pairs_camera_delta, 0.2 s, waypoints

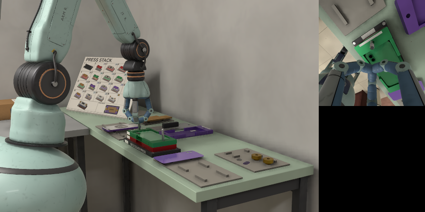R -75 60 1384, 2 98 17, 83 8 -56, 0, tips 0 -5 132, 5 4 132, -5 4 132. Base. Camera 374, -2 -98 -17

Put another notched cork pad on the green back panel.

position x=+0 y=-16 z=-3 rotation rx=-0.1 ry=+0.0 rz=+0.1 grip=+26 thumb thumb_x=+0 thumb_y=+21 thumb_z=-19 index index_x=-26 index_y=-16 index_z=-31 middle middle_x=+27 middle_y=-16 middle_z=-32 | base forward=+0 left=+0 turn_left=+0.0
